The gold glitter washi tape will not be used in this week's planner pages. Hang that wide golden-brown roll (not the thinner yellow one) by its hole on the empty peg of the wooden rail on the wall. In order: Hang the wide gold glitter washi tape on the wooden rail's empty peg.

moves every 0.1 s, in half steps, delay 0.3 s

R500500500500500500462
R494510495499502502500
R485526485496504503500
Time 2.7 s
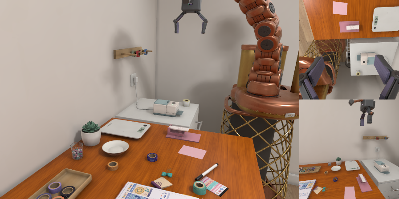C517 R539501486500600500406500534096e590443512

R469546473493508505500
R456564463491514509500
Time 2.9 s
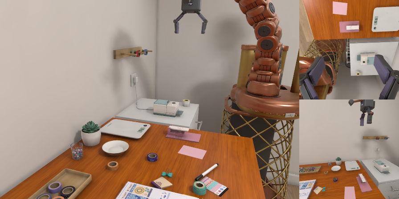C517 R539501486500600500406500534093e590443512

R446578456488516510500
R442586452487518511500
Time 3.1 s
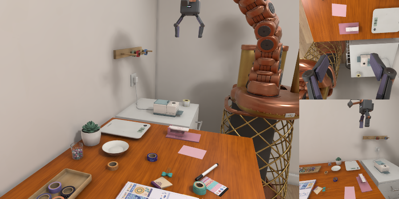C517 R537504484499600499406499535078e589444512

R440588451487518511500
R442588452487518511500
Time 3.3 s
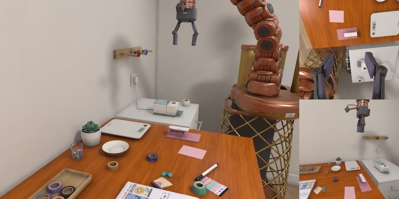C517 R532512480496600496409498540060e587447511

R442588452487518511500
R442588452486518513500
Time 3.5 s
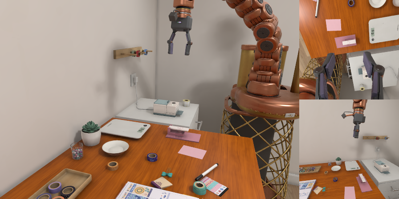C517 R527521475493599492411497546058e583452510

R440588451486516513500
R440588451486516513500
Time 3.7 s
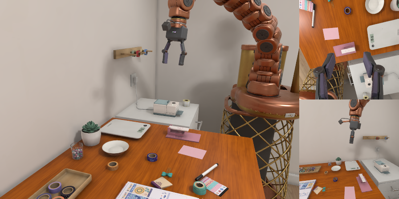C517 R521530470489599488414496552058e579458507

R440588451486518513500
R442588452486518513500
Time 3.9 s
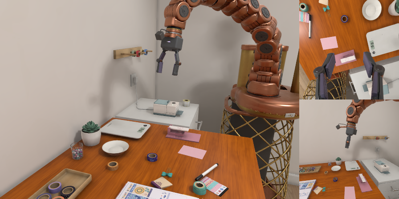C517 R515539464484598485418496557058e575463504

R440590451486518513500
R442588452486518513500
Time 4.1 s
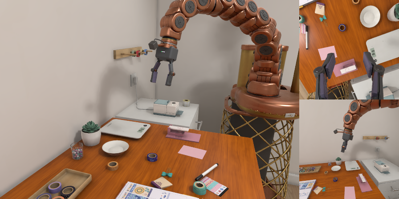C517 R508548459480596482422495562058e572470501

R442590452487518511500
R439586452486518513500
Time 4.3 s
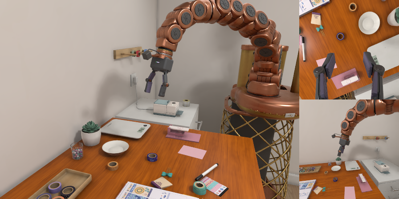C517 R502557454475595479426495567058e568477497

R439588452486518513500
R441590453486518513500
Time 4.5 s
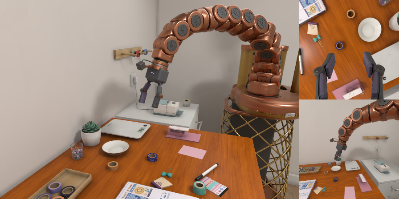C517 R497566449471593477430496572058e565485492

R440584455489518512500
R443578457489516512500
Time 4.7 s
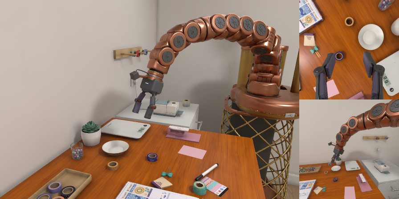C517 R491575444466591475435497576058e563494486

R454566463490514511500
R468550474491510509500
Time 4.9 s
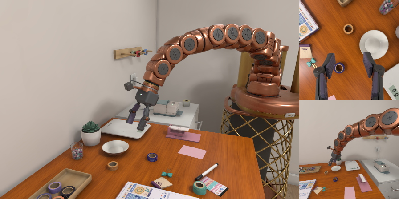C517 R485584439462588473440498580058e560505481

R481528484495506506500
hold
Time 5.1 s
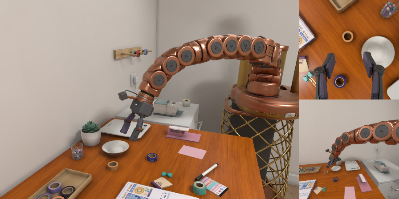C517 R479592434457586473444499583058e558515476

hold
hold
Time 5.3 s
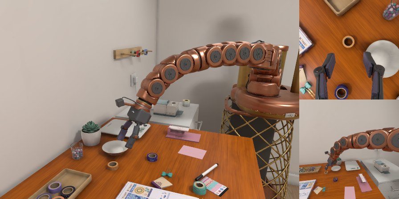C517 R476597432455585472447500585058e557523473

hold
hold
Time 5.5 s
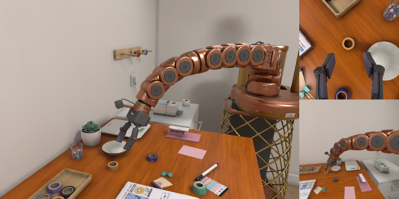C517 R476597431454584472448500585058e557525472

hold
R497500501
R497498501
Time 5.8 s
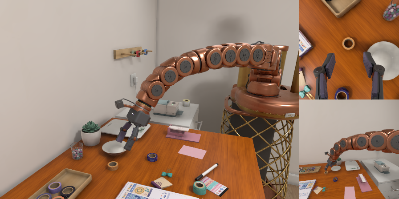C517 R476597431454584472448500585058e557524472

hold
hold
hold
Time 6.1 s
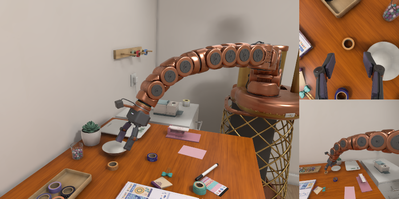C517 R476597432454584472448500585058e557524472

R494516495499500502500
R485532490
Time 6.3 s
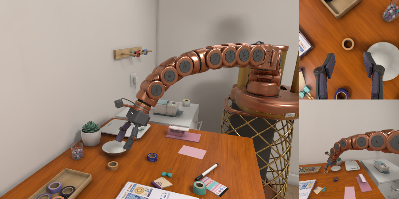C517 R475597432454584472448500585058e557524472

R475550483499500502500
R473560479499500502500
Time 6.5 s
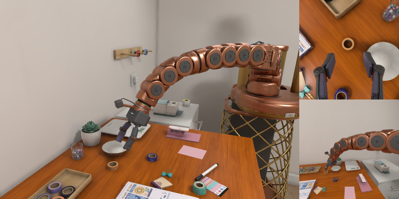C517 R475597431454584472448500585058e557524472

R470556480
R474548484e472560506
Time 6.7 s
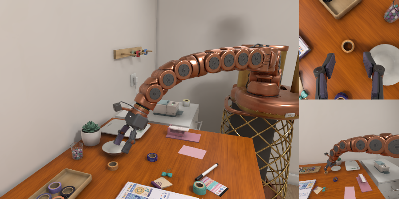C517 R473601430453584472448500585058e556528471

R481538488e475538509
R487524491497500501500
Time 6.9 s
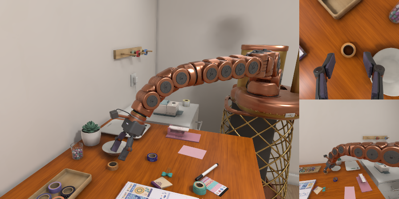C517 R470607428453584472448500585058e554537470

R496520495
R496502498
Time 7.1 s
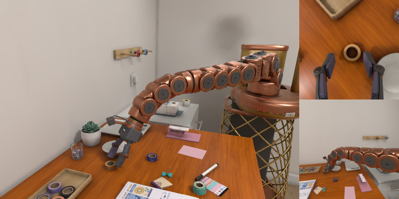C517 R468611426452583472448500586058e551546470

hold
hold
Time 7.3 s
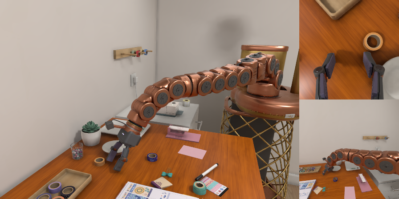C517 R467615425453583471448500585058e549550471

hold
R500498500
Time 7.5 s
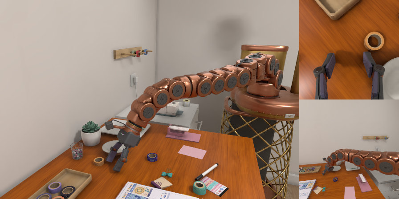C517 R467615425453583471448500585058e549551471

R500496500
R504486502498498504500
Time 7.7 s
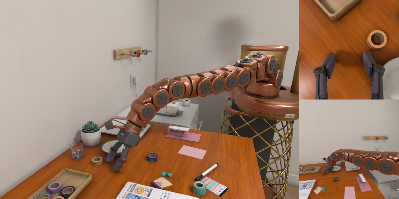C517 R467615425452583471448500585058e549552471

R512476504
R520464508497500505500
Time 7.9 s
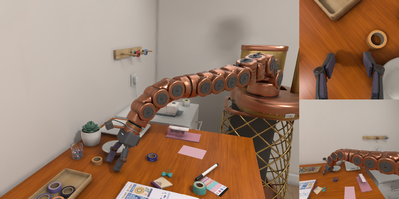C517 R467614425452583471448500585058e549551471

R519448512491500509500e533426501
R521436516487500511500e540430510
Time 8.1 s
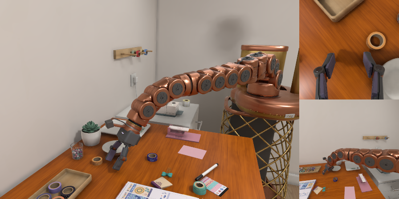C517 R467613425451582470447500585058e549548471

R512436529481506510500e527432530
R501438537476512508500e509428552
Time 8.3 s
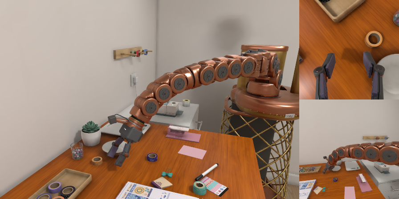C517 R469609427450580468447500585058e551540471

R489454539474518502500e492446554
R479472536471524496500e483472545
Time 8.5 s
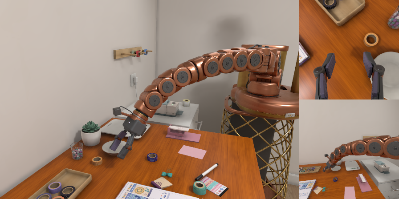C517 R471602428446576464447503585058e555532472

R480486521458542480500
R493498510444562464500
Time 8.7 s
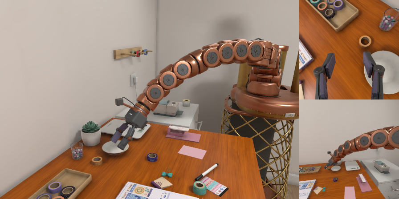C517 R471596433443571460452510587058e556525478

R500500500434574454500
R499500502430578452500
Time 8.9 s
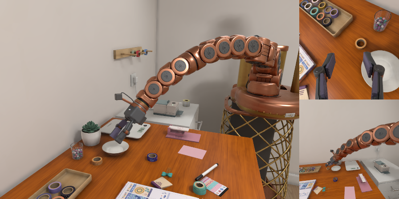C517 R468593436440568458461522590058e555521483

R500500500430578452500
R500500500430578452500
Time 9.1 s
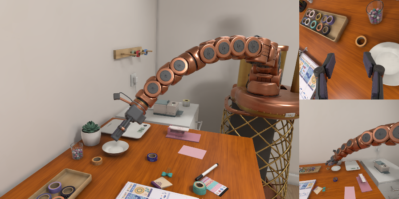C517 R468593436440568457488545589058e554521483

R500498500430580452500
R498498499430580452500
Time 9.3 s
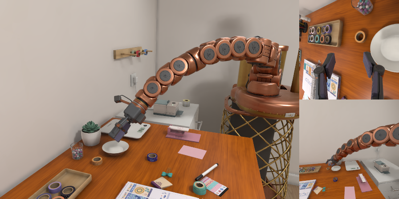C517 R468593436440568457521565573058e555522483

R498498499430578452500
R500498500430578452500
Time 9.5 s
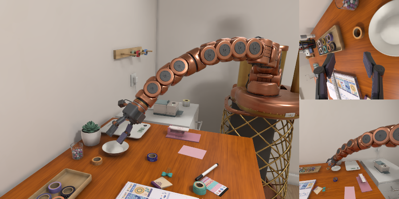C517 R468593436440568457550573546058e555523483

R502500501430578452500
R499502502432578453500
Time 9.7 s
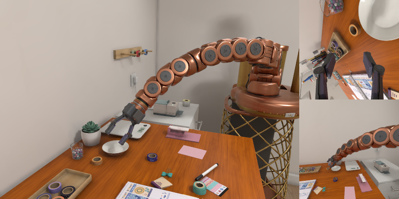C517 R468593436440568458571569511058e556523482

R493506505444562460500
R486510509462542473500
